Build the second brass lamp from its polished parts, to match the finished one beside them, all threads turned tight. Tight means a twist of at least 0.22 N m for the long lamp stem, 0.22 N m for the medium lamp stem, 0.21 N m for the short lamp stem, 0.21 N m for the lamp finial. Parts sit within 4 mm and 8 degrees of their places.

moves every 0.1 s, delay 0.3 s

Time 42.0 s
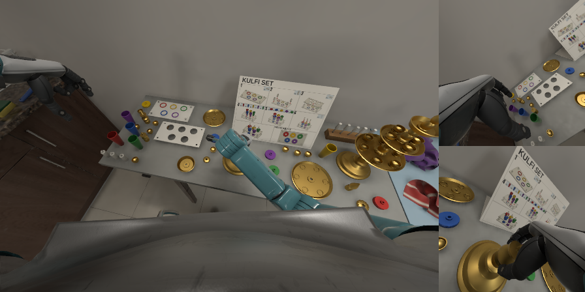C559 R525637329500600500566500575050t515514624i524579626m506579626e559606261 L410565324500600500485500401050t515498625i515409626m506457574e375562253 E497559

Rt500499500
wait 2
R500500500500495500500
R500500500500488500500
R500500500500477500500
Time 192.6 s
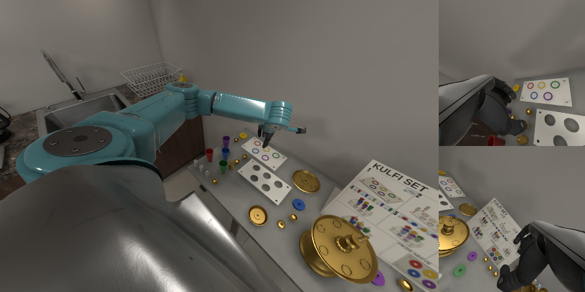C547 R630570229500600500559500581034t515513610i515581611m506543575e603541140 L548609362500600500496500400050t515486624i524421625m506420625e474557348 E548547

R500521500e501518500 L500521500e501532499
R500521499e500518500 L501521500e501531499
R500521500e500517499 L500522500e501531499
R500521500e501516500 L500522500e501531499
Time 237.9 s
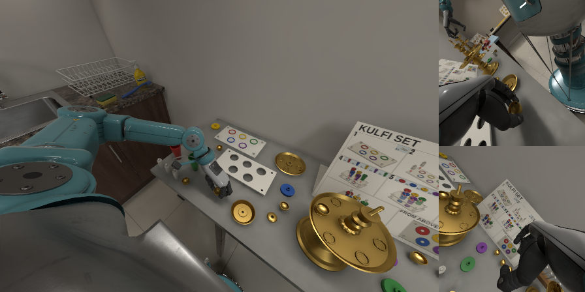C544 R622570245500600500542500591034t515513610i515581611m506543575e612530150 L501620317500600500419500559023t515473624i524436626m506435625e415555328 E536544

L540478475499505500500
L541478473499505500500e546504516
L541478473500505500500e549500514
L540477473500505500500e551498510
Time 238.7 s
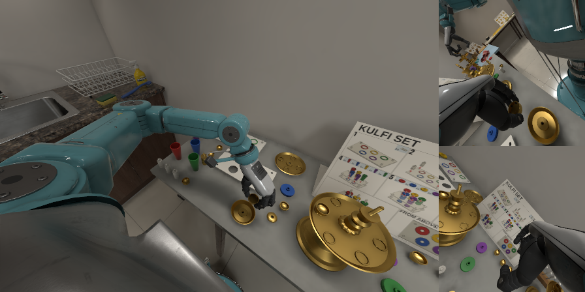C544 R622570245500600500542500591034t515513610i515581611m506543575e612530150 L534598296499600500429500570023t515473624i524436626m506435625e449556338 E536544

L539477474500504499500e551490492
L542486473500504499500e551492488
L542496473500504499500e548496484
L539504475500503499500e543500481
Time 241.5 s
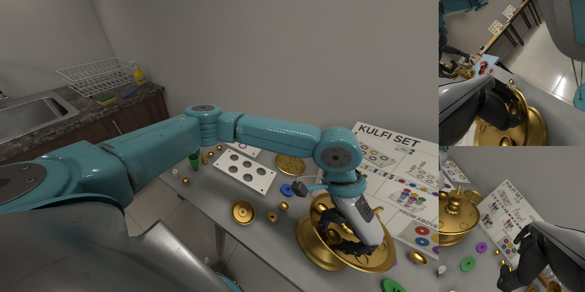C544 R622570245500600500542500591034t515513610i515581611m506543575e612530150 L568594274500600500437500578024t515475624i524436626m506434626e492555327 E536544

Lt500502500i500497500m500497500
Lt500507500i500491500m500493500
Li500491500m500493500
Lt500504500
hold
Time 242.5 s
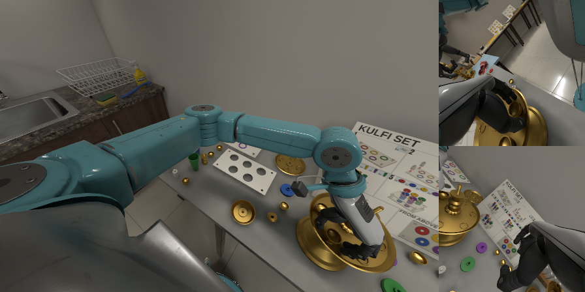C544 R622570245500600500542500591034t515513610i515581611m506543575e612530150 L568594274500600500437500578042t515482624i524424626m506425626e492555327 E536544

L500475500500497501500
L500467500500494500500
L500462500500488500500e498474505
L498464502500481500500
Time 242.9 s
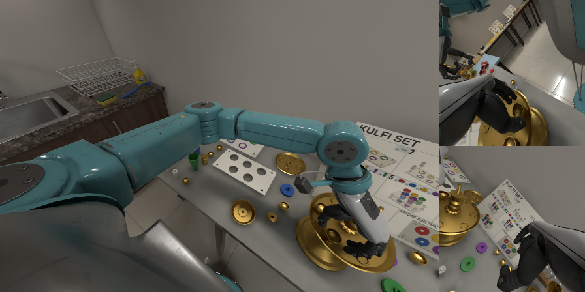C544 R622570245500600500542500591034t515513610i515581611m506543575e612530150 L568588274499600500436499577042t515482624i524424626m506425626e493551328 E536544

L493473508500477500500
L487484517499474500500
L479496527499471500500
L473506534500469500500
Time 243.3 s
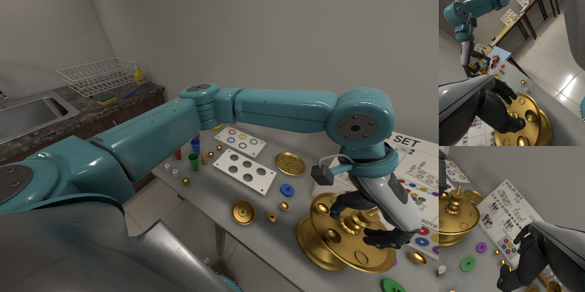C544 R622570245500600500542500591034t515513610i515581611m506543575e612530151 L567574275499600500419499558042t515482624i524424626m506425626e490541331 E536544

L470514537500468500500
L469518538500469500500
L469520538500470500500
L470519538500470501500e463506507
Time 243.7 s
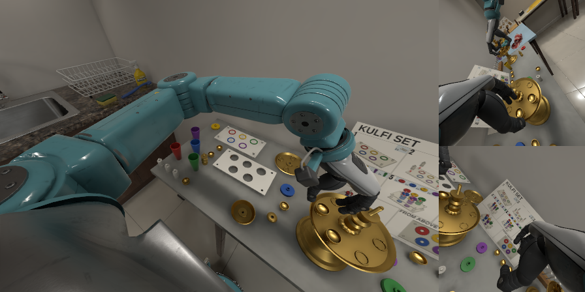C544 R622570245500600500542500591034t515513610i515581611m506543575e612530150 L554576291500600500401500511042t515482624i524424626m506425626e475540337 E536544

L470520538500471501500e465506504
L470520539500471500500e464508502
L469520538500472500500
L469520538500472501500
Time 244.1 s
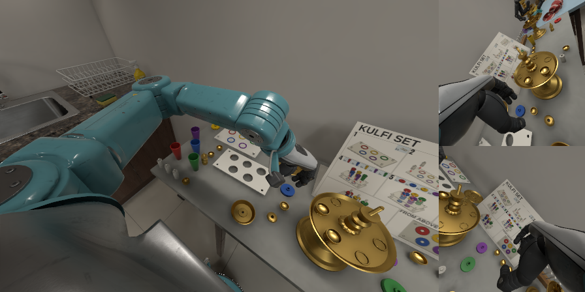C544 R622570245500600500542500591034t515513610i515581611m506543575e612530150 L543583305500600499404500472042t515482624i524424626m506425626e458543340 E536544

L469521538500473501500
L470521538500474501500
L470521538501475501500
L470522538501475500500e476505494
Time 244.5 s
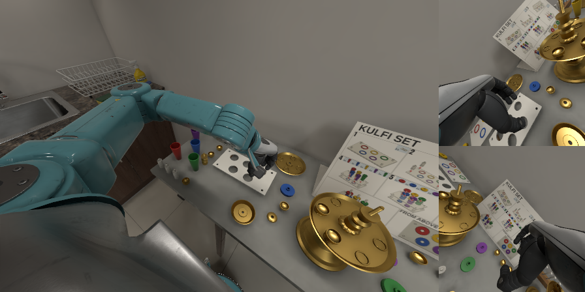C544 R622570245500600500542500591034t515513610i515581611m506543575e612530150 L529592322501600499423500436042t515482624i524424626m506425626e444548339 E536544

L470522538501476500500e477503494
L470522538500477500500
L470522537500477500500
L470522537500476500500
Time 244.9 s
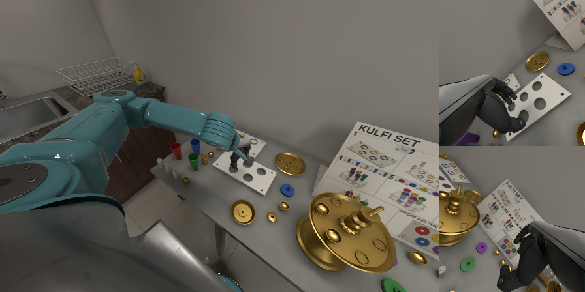C544 R622570245500600500542500591034t515513610i515581611m506543575e612530150 L516601339501600500452500412042t515482624i524424626m506425626e433550337 E536544

L470521538501476501500
L470521537501477501500
L472520534500479500500e494502497
L476517530500482500500e498500499
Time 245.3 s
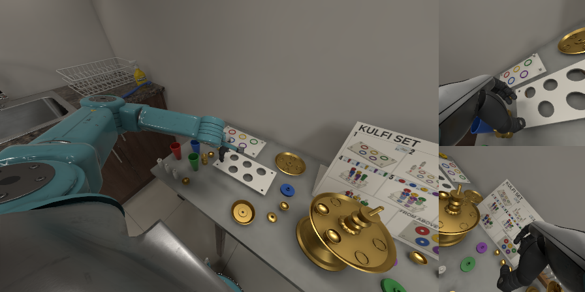C544 R622570245500600500542500591034t515513610i515581611m506543575e612530150 L503611355501600500486500401042t515482624i524424626m506425626e426553334 E536544

L484511521501487500500
L491507512501492500500
L496503505
hold
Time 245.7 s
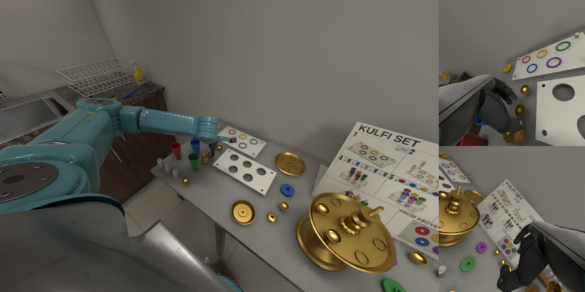C544 R622570245500600500542500591034t515513610i515581611m506543575e612530150 L493619368501600500514500401042t515482624i524424626m506425626e425554333 E536544

hold
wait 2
L500504500m500499500
L501510500
L501516500500500501500
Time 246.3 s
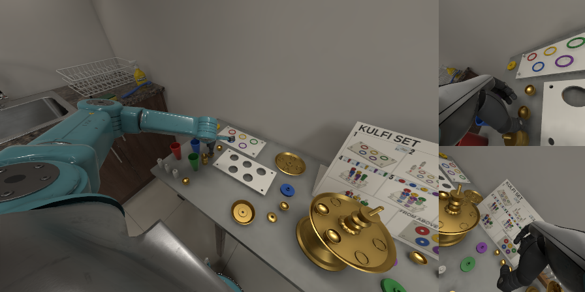C544 R622570245500600500542500591034t515513610i515581611m506543575e612530150 L492619369501600500516500401042t515482624i524424626m506425626e425554333 E536544

L500519500
L500516500
L500511499
L500505500
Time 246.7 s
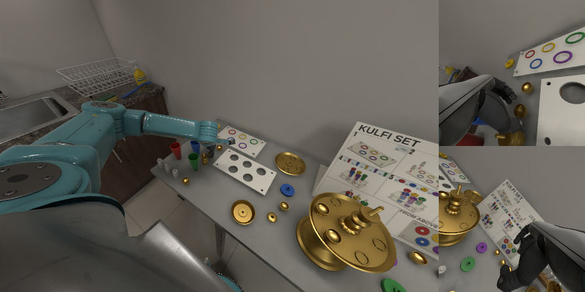C544 R622570245500600500542500591034t515513610i515581611m506543575e612530150 L492626369500600500515500401042t515482624i524424626m506424626e426557333 E536544

hold
hold
hold
E492500
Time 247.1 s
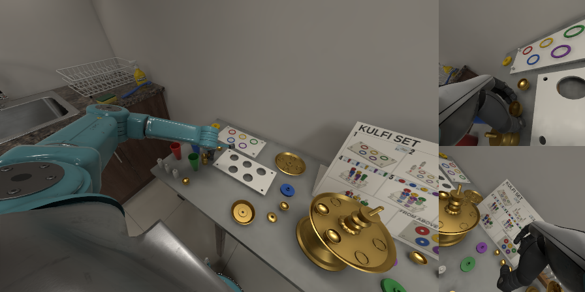C544 R622570245500600500542500591034t515513610i515581611m506543575e612530150 L492628369500600500515500401042t515482624i524424626m506424626e427558333 E536544

E469501
E436502
E404504
E381505
E373505
E382504
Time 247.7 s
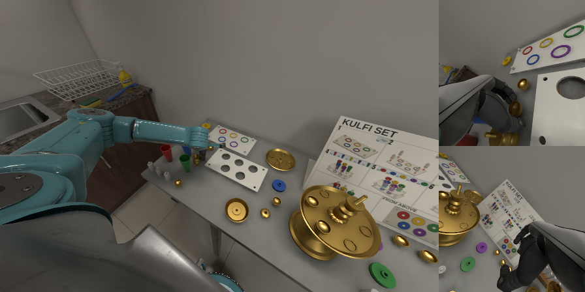C545 R616570272500600500521500598034t515513610i515581611m506543575e627530177 L461628363500600500537500407042t515482624i524424626m506424626e405558313 E523545

E406503
E441502
hold
hold
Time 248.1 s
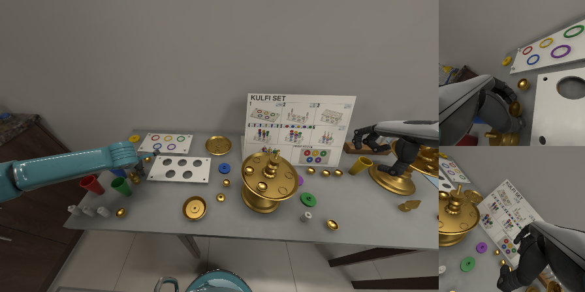C546 R580569323500600500469500595034t515513610i515581611m506543575e637530246 L401627326500600500578500438042t515482624i524424626m506424626e377557255 E494546

hold
hold
hold
hold
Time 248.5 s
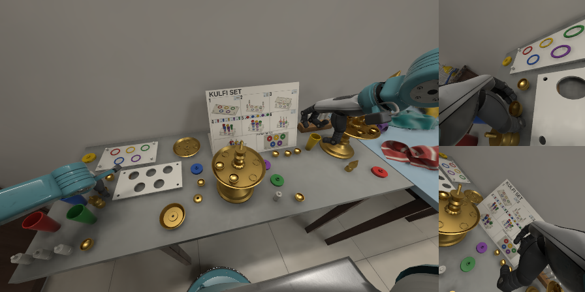C546 R570569330500600500460500592034t515513610i515581611m506543575e634529260 L391627315500600500584500446042t515482624i524424626m506424626e375557242 E488546

Lt500498500i500504500m500503500
Lt500495500i500507500m500506500
hold
Lt500495500i500507500m500506500
Lt500496500i500507500m500506500
Lt500496500i500507500m500506500
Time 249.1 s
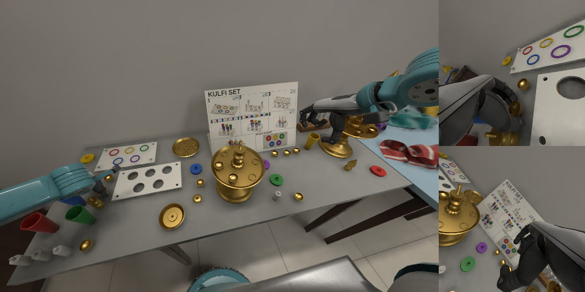C546 R570569330500600500460500592034t515513610i515581611m506543575e634529260 L391627315500600500584500446033t515478624i524430626m506429626e375557242 E488546

Lt500496500m500506500
Lt500499500i499503499m500501499
Lt501495499i499504499m500502499
Lt501490498i499505498m500503498
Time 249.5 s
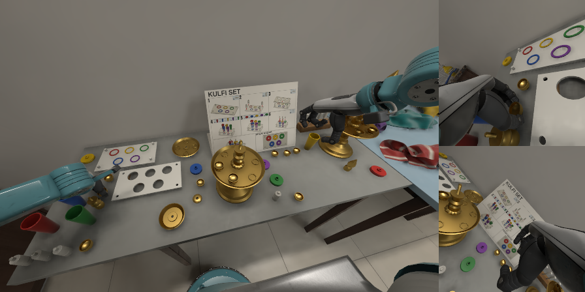C546 R570569330500600500460500592034t515513610i515581611m506543575e634529260 L391627315500600500584500446025t515476625i525436626m506435626e375557242 E488546

Lt501488497i499506498m500505498
hold
Lt501488497i499507498m500505498
L500497500
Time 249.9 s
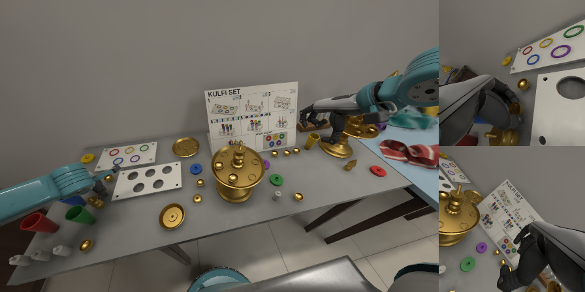C546 R570569330500600500460500592034t515513610i515581611m506543575e634529260 L391627315500600500584500446024t515475624i524437626m506435625e375557242 E488546

L500492500
L500484500
L501477500500501500500
L510474502500506500500
